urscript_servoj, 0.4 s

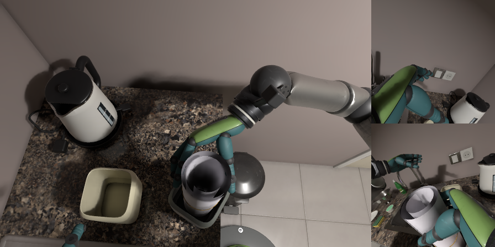R joints 62 37 -48 112 109 -61 42, 408 26 1191, -62 62 -48, 71 70 -1, 87, tips 16 -6 125, 21 98 126, 4 95 126, -12 94 122, -28 93 108. L joints 73 72 -46 143 39 -94 134, 490 281 1272, 78 -37 -50, -49 -87 -13, 96, tips 15 12 123, 21 -106 124, 4 -106 125, -13 -107 122, -28 -104 102. Camera 358 113 1667, 32 -26 -91, -63 -78 1
servoj([1.0774, 0.6423, -0.8373, 1.9566, 1.8968, -1.0569, 0.7255]) # right
rq_move(23) # right
set_thumb([0.016, -0.006, 0.125]) # right
set_index([0.021, 0.098, 0.126]) # right
set_middle([0.004, 0.095, 0.126]) # right
set_ring([-0.012, 0.094, 0.122]) # right
set_little([-0.028, 0.093, 0.108]) # right
servoj([1.2809, 1.2501, -0.7963, 2.4879, 0.6852, -1.6385, 2.3332]) # left
rq_move(0) # left
set_thumb([0.015, 0.012, 0.123]) # left
set_index([0.021, -0.106, 0.124]) # left
set_middle([0.004, -0.106, 0.125]) # left
set_ring([-0.013, -0.107, 0.122]) # left
set_little([-0.028, -0.104, 0.102]) # left

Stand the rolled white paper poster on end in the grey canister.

servoj([1.0752, 0.6418, -0.8402, 1.9559, 1.8966, -1.0588, 0.7275]) # right
rq_move(3) # right
set_thumb([0.016, -0.010, 0.123]) # right
set_index([0.021, 0.103, 0.126]) # right
set_middle([0.004, 0.098, 0.126]) # right
set_ring([-0.013, 0.097, 0.122]) # right
set_little([-0.028, 0.097, 0.107]) # right
